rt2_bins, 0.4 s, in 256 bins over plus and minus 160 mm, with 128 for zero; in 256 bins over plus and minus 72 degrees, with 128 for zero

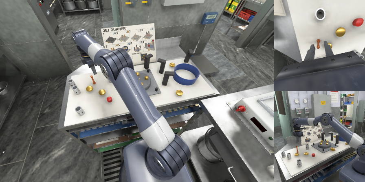R 636 275 134, 0 1 -100, -96 -29 0, 33. Base. Head -14 52. Camera 14 137 647, 60 -15 -79, -24 -97 0

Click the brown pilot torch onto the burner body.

0 130 149 117 128 128 131 179 128 128 128 128 128
